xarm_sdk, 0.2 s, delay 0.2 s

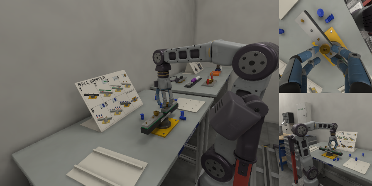R 611 -70 114, 0 0 -100, -80 60 0, 31, tips 18 -23 147, 18 23 147, -18 23 146, -18 -23 146. Base. Camera 254 590 424, 59 -75 -30, -80 -60 -8
arm.set_servo_cartesian([610.5, -70.4, 114.1, -180.0, -0.2, -126.8])
arm.set_gripper_position(207)
arm.move_thumb(18.4, -23.3, 146.8)
arm.move_index(18.4, 23.3, 146.6)
arm.move_middle(-18.4, 22.6, 146.4)
arm.move_ring(-18.4, -22.8, 146.4)
base.move(0.0, 0.0, 0.0)

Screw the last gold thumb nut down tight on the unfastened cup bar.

arm.set_servo_cartesian([607.1, -68.3, 114.3, -180.0, -0.2, -113.8])
arm.set_gripper_position(200)
arm.move_thumb(18.4, -22.4, 146.9)
arm.move_index(18.4, 22.3, 146.6)
arm.move_middle(-18.4, 22.3, 146.4)
arm.move_ring(-18.4, -22.9, 146.4)
base.move(0.0, -0.2, 0.0)
